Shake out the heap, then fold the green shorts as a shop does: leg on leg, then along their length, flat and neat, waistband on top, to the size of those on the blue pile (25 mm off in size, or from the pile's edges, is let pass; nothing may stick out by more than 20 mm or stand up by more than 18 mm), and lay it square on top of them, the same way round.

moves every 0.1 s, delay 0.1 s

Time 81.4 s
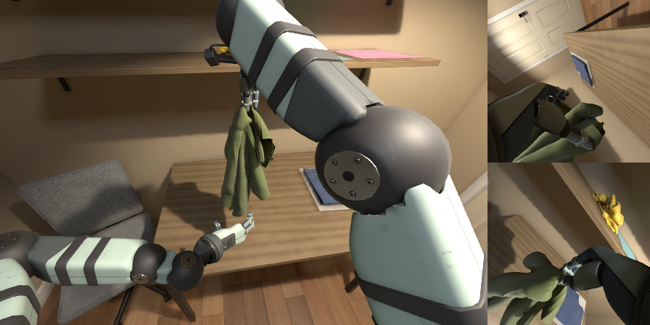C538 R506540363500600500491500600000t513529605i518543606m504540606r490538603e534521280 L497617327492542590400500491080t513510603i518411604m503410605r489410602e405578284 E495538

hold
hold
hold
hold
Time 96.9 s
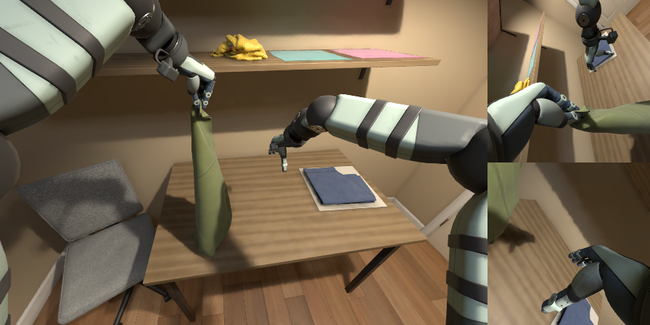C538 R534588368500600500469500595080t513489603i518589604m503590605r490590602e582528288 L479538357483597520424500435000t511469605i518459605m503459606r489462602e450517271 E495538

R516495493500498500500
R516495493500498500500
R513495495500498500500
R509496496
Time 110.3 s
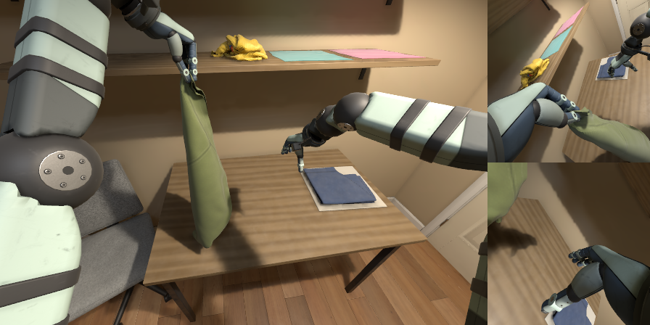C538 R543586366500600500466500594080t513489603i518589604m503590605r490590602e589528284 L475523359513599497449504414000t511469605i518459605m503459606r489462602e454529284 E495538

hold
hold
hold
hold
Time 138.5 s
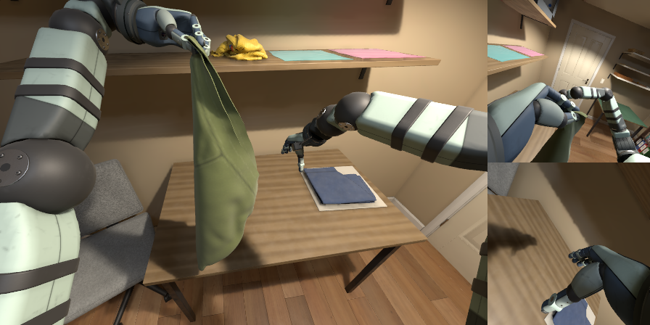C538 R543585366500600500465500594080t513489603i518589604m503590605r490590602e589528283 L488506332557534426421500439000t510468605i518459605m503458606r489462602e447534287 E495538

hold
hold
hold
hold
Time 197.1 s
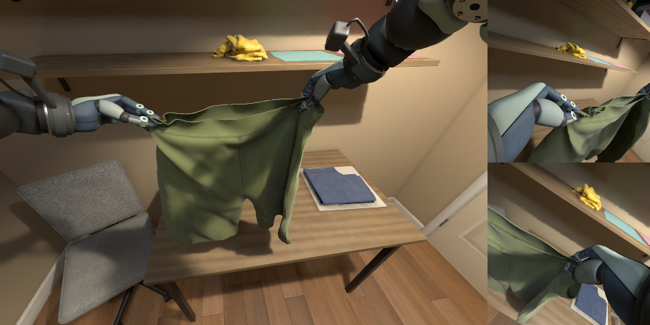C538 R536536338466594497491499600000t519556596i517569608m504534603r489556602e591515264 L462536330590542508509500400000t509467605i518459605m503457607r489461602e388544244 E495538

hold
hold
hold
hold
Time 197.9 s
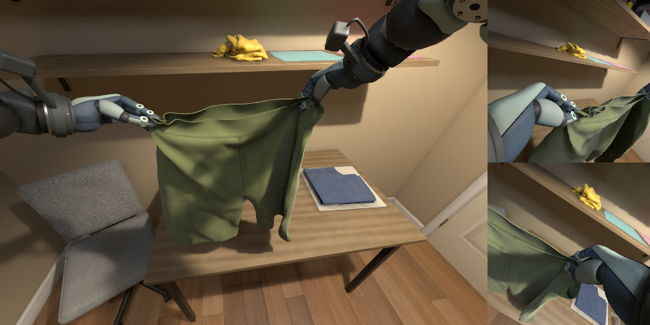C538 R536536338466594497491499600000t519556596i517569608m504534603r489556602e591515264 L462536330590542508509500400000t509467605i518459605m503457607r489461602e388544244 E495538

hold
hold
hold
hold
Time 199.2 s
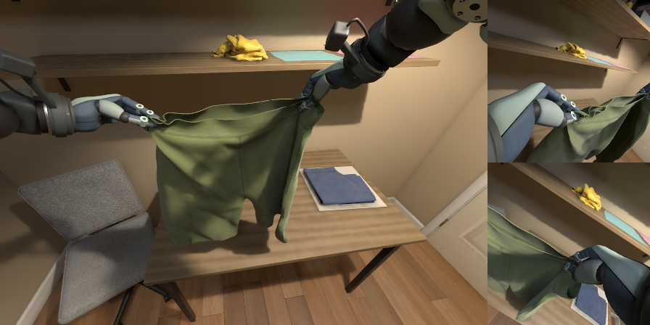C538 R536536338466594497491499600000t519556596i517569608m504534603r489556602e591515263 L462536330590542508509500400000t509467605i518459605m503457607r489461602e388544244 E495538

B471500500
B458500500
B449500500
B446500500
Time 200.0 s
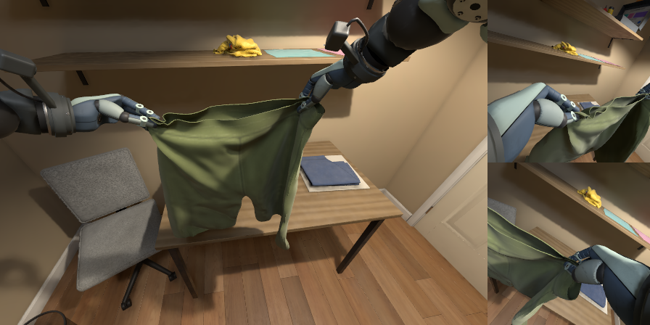C537 R536535339466594498491499600000t519556596i517569608m504534603r489556602e591516266 L461536331590542508509500400000t509467605i518460605m503457607r489461602e388544246 E495538

hold
hold
hold
hold
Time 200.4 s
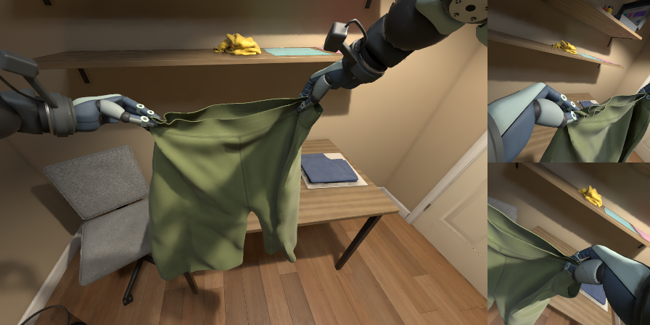C538 R536536338466594497491500600000t519556596i517569608m504534603r489556602e591515264 L461537331590542508509500400000t509467605i518460605m503457607r489461602e388544244 E495538

hold
hold
hold
hold
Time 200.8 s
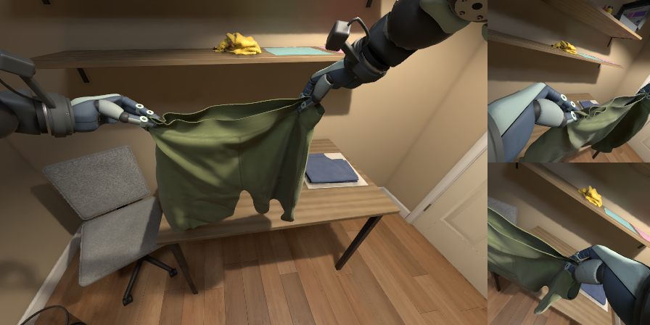C538 R536535338466594498491499600000t519556596i517569608m504534603r489556602e592515264 L462536330590542508509500400000t509467605i518460605m503457607r489461602e388544245 E495538

L500500500
hold
R501502497e500504500 L501502497e500503501
R501509496e500511501 L501509497e501510501
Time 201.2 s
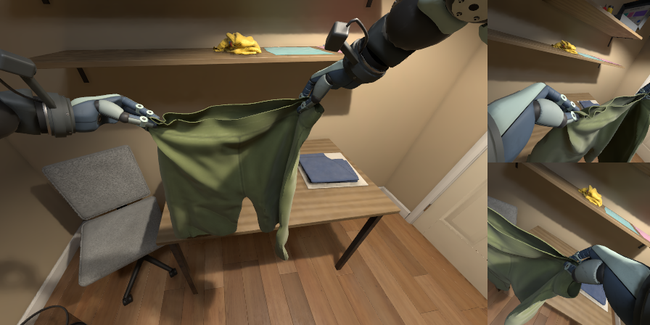C538 R536536338466594497491500600000t519556596i517569608m504534603r489556602e592516264 L462536330590542508509500400000t509467605i518460605m503457607r489461602e388545244 E495538

R501517498e500518501 L501517498e500518501
R501524500e502522502 L500523500e499522501
R501525500e503522502 L500525500e499522500
R501520499e501520501 L500520499e500520500
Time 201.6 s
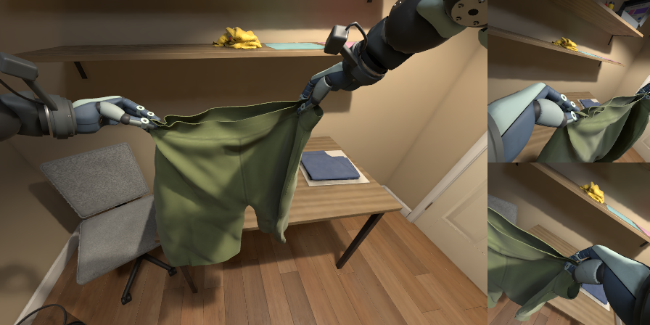C538 R536537338466594497491500600000t519556596i517569608m504534603r489556602e593517264 L462538331590542508509500400000t509467605i518460605m503457607r489461602e387546244 E495538

R501516497e498519500 L501516498e501518501
R501517497e498520500 L501517497e501519501
R501519498e499520501 L500519497e500520501
R501518499e498519501 L500518499e501519501
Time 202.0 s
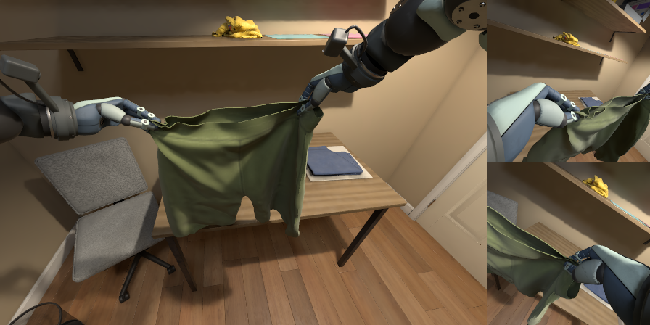C538 R536537338466594498491499600000t519556596i517569608m504534603r489556602e593517264 L462538330590542508509500400000t509467605i518460605m503457607r489461602e387546244 E495538

R501512499e495517501 L500512500e502515502
Re495508501
hold
L501499497
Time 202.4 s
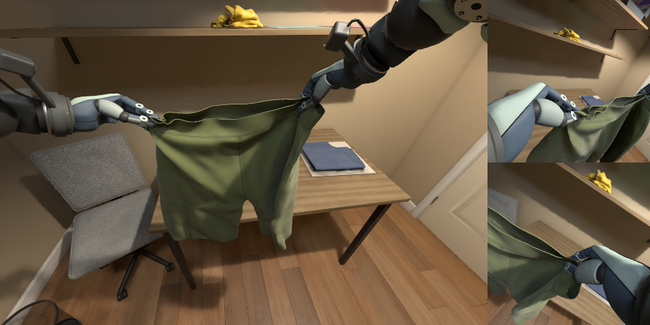C538 R536535338466594497491500600000t519556596i517569608m504534603r489556602e591515264 L461536330590542508509500400000t509467605i518460605m503457607r489461602e388544244 E495538

hold
hold
hold
hold
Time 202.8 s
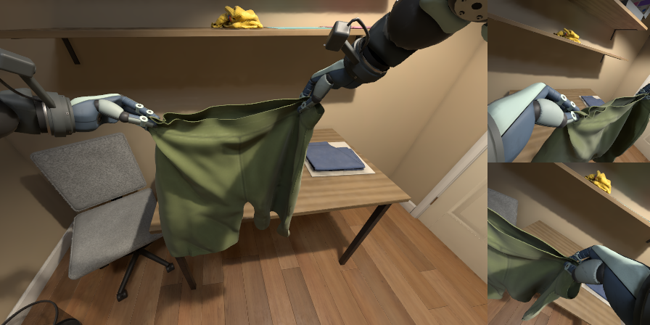C538 R536536338466594498491499600000t519556596i517569608m504534603r489556602e592515264 L462536330590542508509500400000t509467605i518460605m503457607r489461602e388544245 E495538

R500507499501500498500 L500507498
R500517498501500496500 L500517498
R500527498500500494500 L500527499
R500535499500500492500 L500534500
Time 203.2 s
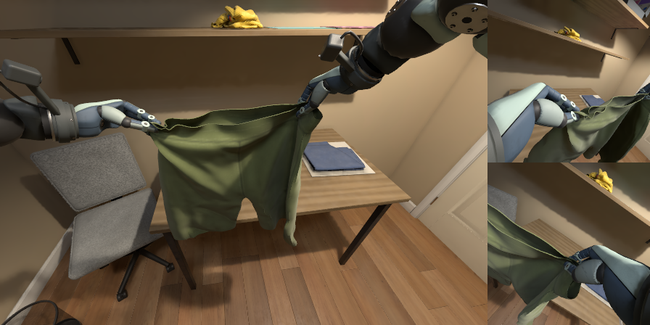C538 R536541338470595498491499600000t519556596i517569608m504534603r489556602e593517265 L461541330590542508509500400000t509467605i518460605m503457607r489461602e386548244 E495538

R500538499501500491500 L499538500
R500538499501500491500 L499539499
R500537498501500491500 L499537499500500501500
R500538498501500491500 L500538500
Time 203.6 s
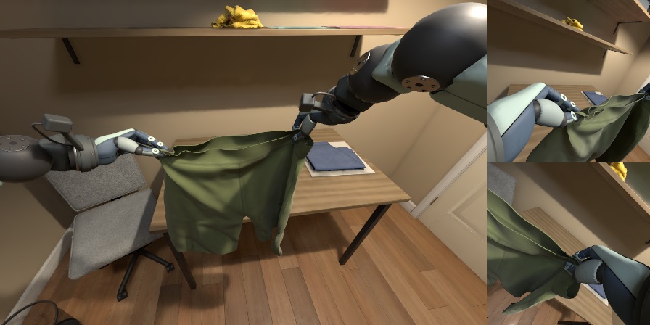C538 R536558338484599499491500600000t519556596i517569608m504534603r489556602e594519267 L461558330590542508509500400000t509467605i518460605m503457607r489461602e383555242 E495538

R500538499501500491500 L500538500
R500537500501500492500 L500538500
R500537499500500492500e493505516 L500538501
R500539499500501492500 L500539501499500501500
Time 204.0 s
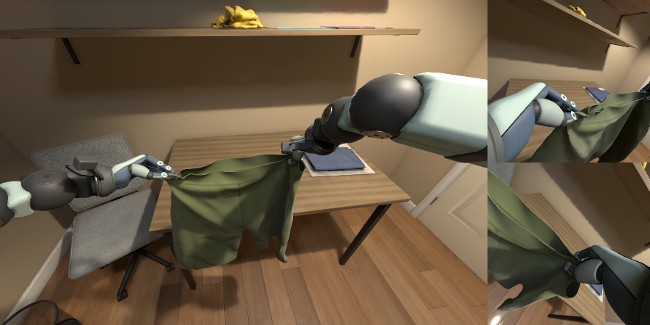C538 R536575338497600500491499600000t519556596i517569608m504534603r489556602e592520272 L461575331590542508509500400000t509467605i518460605m503457607r489461602e381561242 E495538

R500540500501501493500 L500539501497500501500
R500540501501500494500 L500539502497500501500
R500540502501500495500 L500541503497500501500
R500541503501500495500 L500541503497500501500
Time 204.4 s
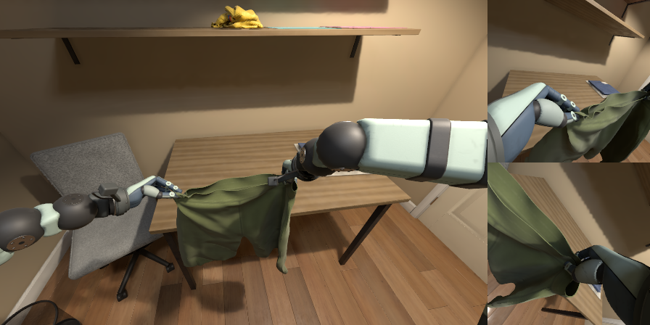C538 R536593339508600501491500600000t519556596i517569608m504534603r489556602e587523280 L461593332590544506509496400000t509467605i518460605m503457607r489461602e381565245 E495538

R500541504501500494500 L500541504497500501500
R500540505501500494500e482516525 L500540505497500501500e504510516
R499538505500500495500 L500538506497500501500
R500537506500500495500 L500536507497500501500
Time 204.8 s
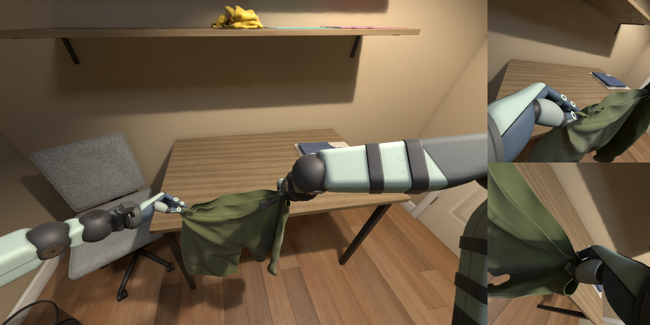C538 R536612341516599502491500600000t519556596i517569608m504534603r489556602e579529290 L461612334589545504509491401000t509467605i518460605m503457607r489461602e383568251 E495538

R500534507501500494500 L500534507497500501500
R500533508501500494500 L500532508497500501500
R500530511501500496500 L499529511495500501500
R500527514501500498500 L499527515494500501500
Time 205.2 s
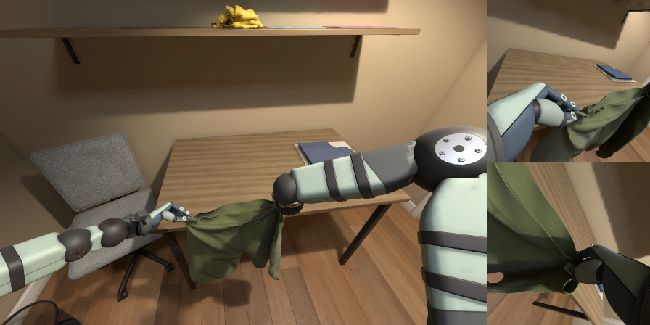C538 R535627345524597502491500600000t519556596i517569608m504534603r489556602e570536298 L460627338589546501508486401000t509467605i518460605m503457607r489461602e386571260 E495538

R500525520 L500525521494500501500
R499524526 L499523527493500502500
R498522532 L498521533493500502500
R499519535 L497519535493500501500
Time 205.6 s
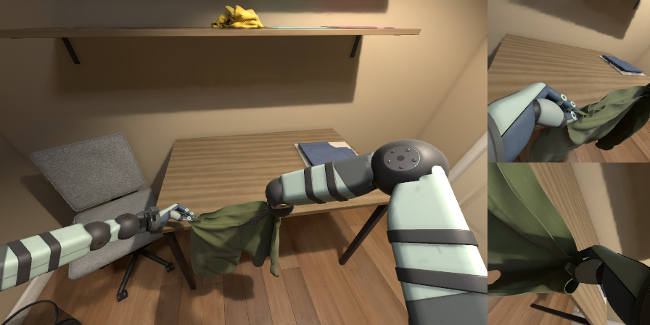C538 R534638355526597502491500600000t519556596i517569608m504534603r489556602e565546304 L459638349588548496508476403000t509467605i518460605m503457607r489461602e394574273 E495538

R499514529 L498514530495500501500
R499509521e493518507 L499509522496499501500
R500503510e498511504 L499503510
hold
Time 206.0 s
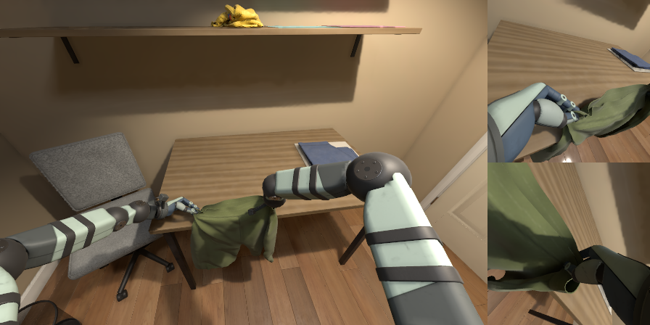C538 R533644367526597502491500600000t519556596i517569608m504534603r489556602e563552306 L459645360588548492509469405000t509467605i518460605m503457607r489462602e401577280 E495538

hold
R501499499
hold
hold
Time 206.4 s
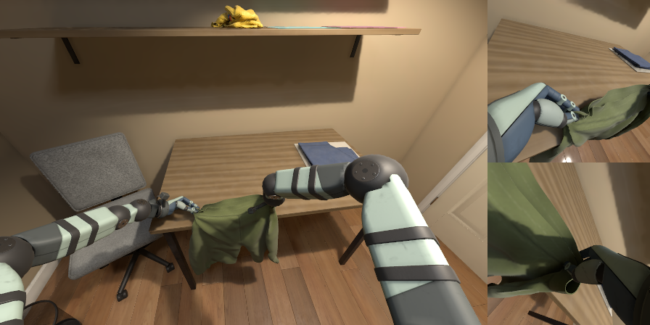C538 R533644367525597503491500600000t519556596i517569608m504534603r489556602e563553307 L458645360588548493509469405000t509467605i518460605m503457607r489462602e401577280 E495538

hold
hold
hold
hold
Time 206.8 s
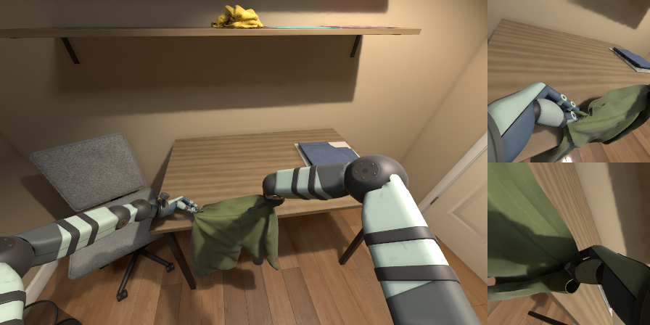C538 R533644367525597503491500600000t519556596i517569608m504534603r489556602e563553307 L458645360588548493509469405000t509467605i518460605m503457607r489462602e401577280 E495538

hold
hold
hold
hold
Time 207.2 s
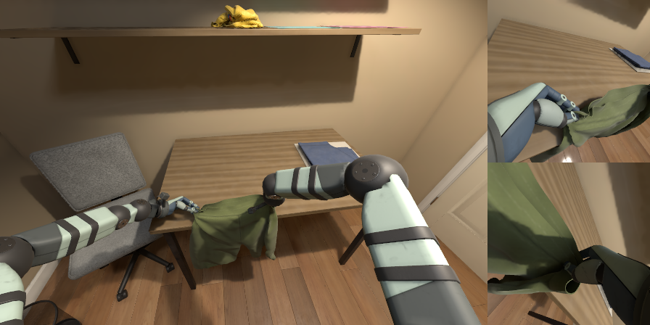C538 R533644367525597503491500600000t519556596i517569608m504534603r489556602e563553307 L458645360588548493509469405000t509467605i518460605m503457607r489462602e401577280 E495538

hold
hold
hold
hold
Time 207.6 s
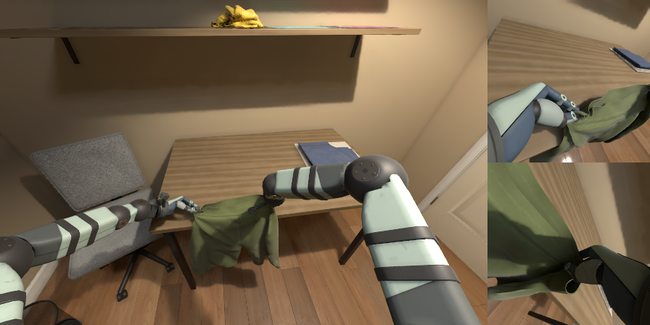C538 R533644367525597503491500600000t519556596i517569608m504534603r489556602e563553307 L458645360588548493509469405000t509467605i518460605m503457607r489462602e401577280 E495538

hold
hold
hold
hold
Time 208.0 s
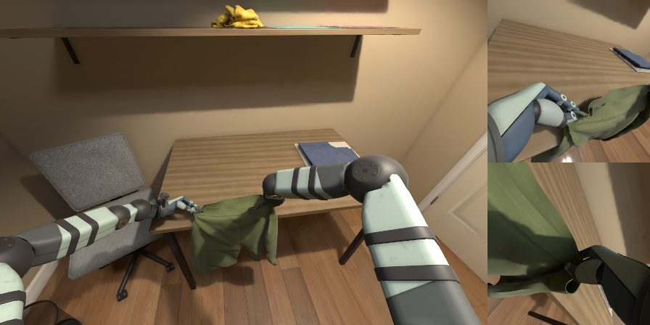C538 R533644367525597503491500600000t519556596i517569608m504534603r489556602e563553307 L458645360588548493509469405000t509467605i518460605m503457607r489462602e401577280 E495538

hold
hold
hold
hold
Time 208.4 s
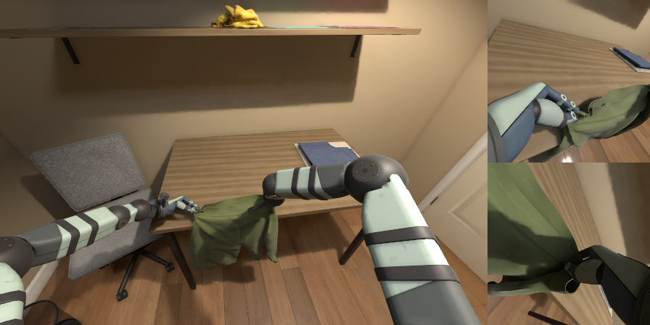C538 R533644367525597503491500600000t519556596i517569608m504534603r489556602e563553307 L458645360588548493509469405000t509467605i518460605m503457607r489462602e401577280 E495538

hold
hold
hold
hold
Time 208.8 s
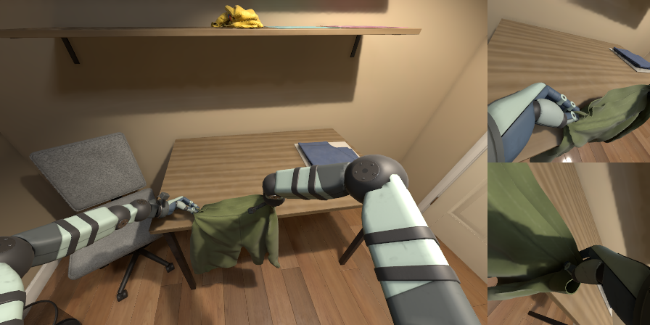C538 R533644367525597503491500600000t519556596i517569608m504534603r489556602e563553307 L458645360588548493509469405000t509467605i518460605m503457607r489462602e401577280 E495538

hold
hold
hold
hold
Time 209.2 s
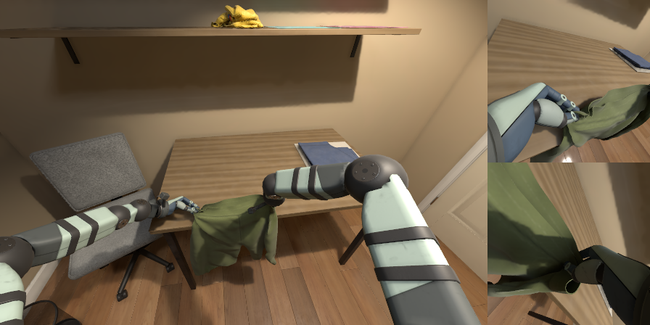C538 R533644367525597503491500600000t519556596i517569608m504534603r489556602e563553307 L458645360588548493509469405000t509467605i518460605m503457607r489462602e401577280 E495538

hold
hold
hold
hold
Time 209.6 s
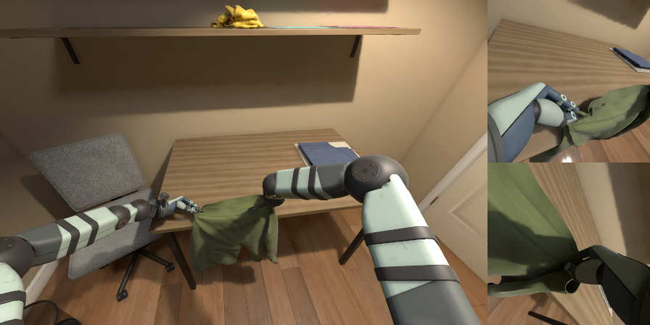C538 R533644367525597503491500600000t519556596i517569608m504534603r489556602e563553307 L458645360588548493509469405000t509467605i518460605m503457607r489462602e401577280 E495538

hold
hold
hold
hold
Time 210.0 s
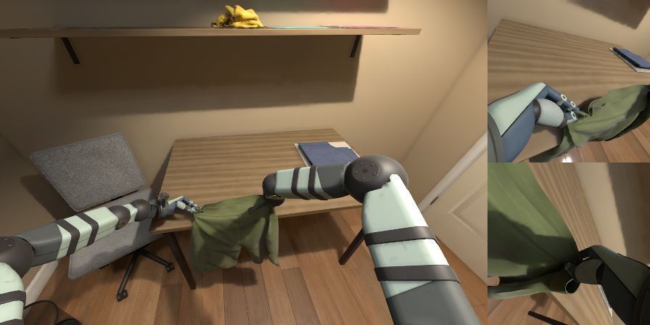C538 R533644367525597503491500600000t519556596i517569608m504534603r489556602e563553307 L458645360588548493509469405000t509467605i518460605m503457607r489462602e401577280 E495538

hold
hold
hold
hold
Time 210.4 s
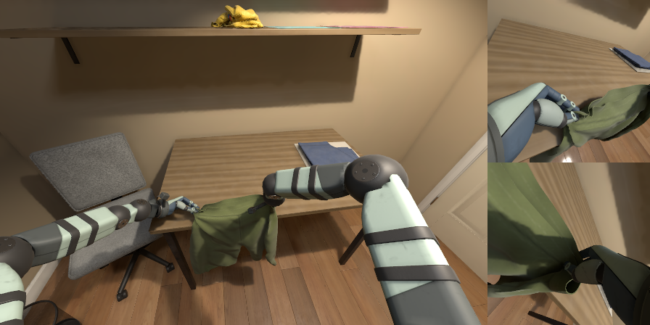C538 R533644367525597503491500600000t519556596i517569608m504534603r489556602e563553307 L458645360588548493509469405000t509467605i518460605m503457607r489462602e401577280 E495538

hold
R501500503500498500500 L500499503
R500501507500494500500 L500500508
R500502511500491500500 L499501513499500500500
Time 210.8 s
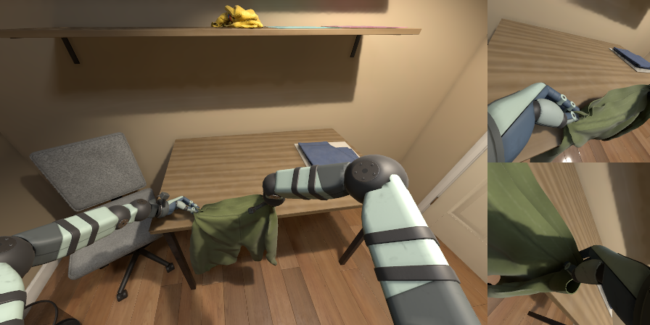C538 R533645368525597503488500599000t519556596i517569608m504534603r489556602e563553307 L458645362587548493509469405000t509467605i518460605m503457607r489462602e403578282 E495538

R500502514501488500500 L499502516
R499502516501487500500 L498502518
R499502516500486500500 L498502519499500500500
R499502515500486500500 L499502518
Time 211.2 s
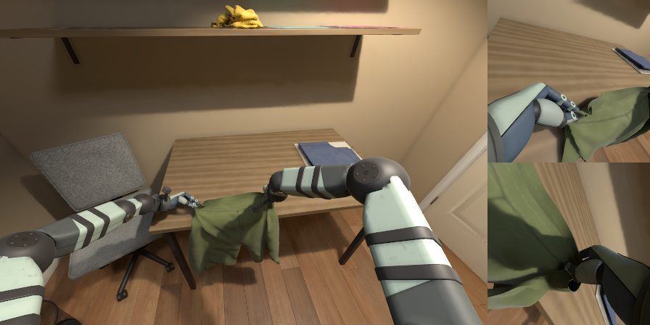C538 R532646375525597508470500595000t519556596i517569608m504534603r489556602e565555307 L457646369588548492509468406000t509467605i518460605m503457607r490463602e409582287 E495538

R499502515501487500500 L499502518
R499503515500487500500 L498502518500500500500
R499503515500487500500 L498502517499500500500
R499501512501489501500 L499502514
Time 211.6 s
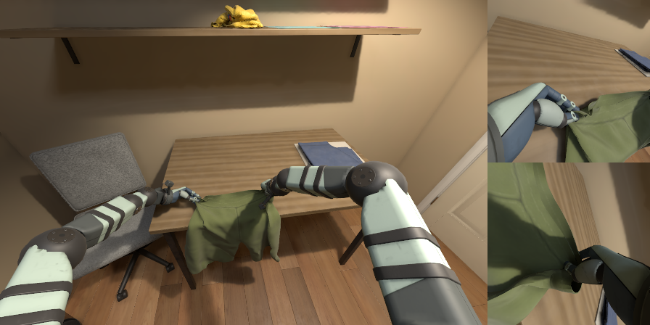C538 R532648382523596513451501587000t520556596i517569608m504533602r489556602e566559308 L456648378588547491508467406000t509467605i518460605m503457607r490463601e419589292 E495538

R500501508500492501500 L500501508
R500500504 L500499503
hold
R500498499501500500500
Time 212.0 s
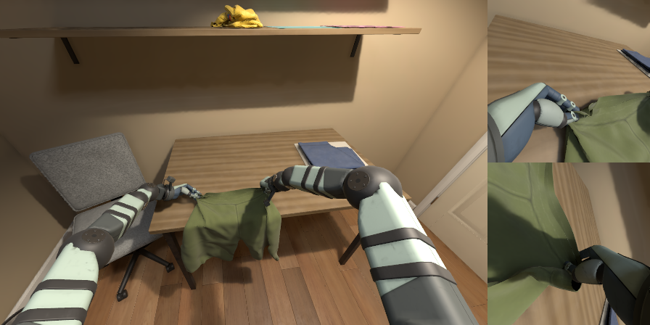C538 R531648386521597515442500582000t520556596i517569608m504533602r489556602e566561308 L456648382588547491508466406000t509467605i518460605m503457607r490463601e425592293 E495538

hold
R501499499 L501498497500500500500
hold
hold
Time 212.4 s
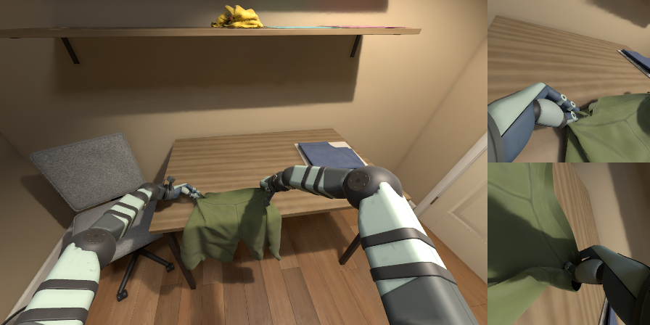C538 R531648386521596515442500582000t520556596i517569608m504533602r489556602e566560308 L456648382588547491508466406000t509467605i518460605m503457607r490463601e424592294 E495538

hold
hold
hold
R501499500
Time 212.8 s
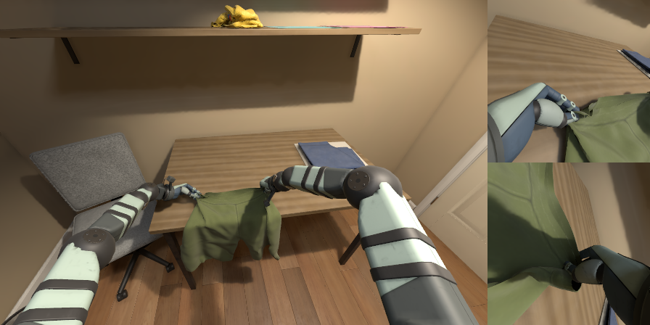C538 R531648386521596515442500582000t520556596i517569608m504533602r489556602e566560308 L456648382588547491508466406000t509467605i518460605m503457607r490463601e424592294 E495538

hold
R501500499
hold
hold
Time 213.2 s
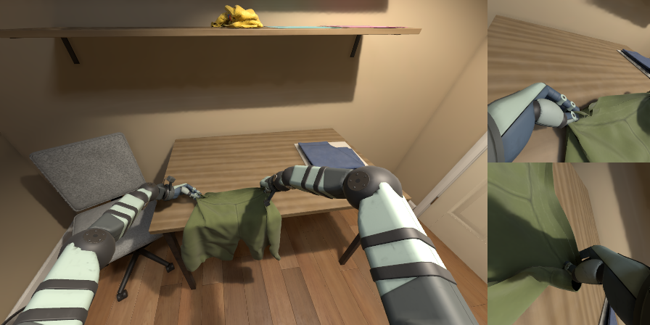C538 R531648386521596515442500582000t520556596i517569608m504533602r489556602e566561308 L456648382588547491508466406000t509467605i518460605m503457607r490463601e424592293 E495538

hold
hold
hold
hold
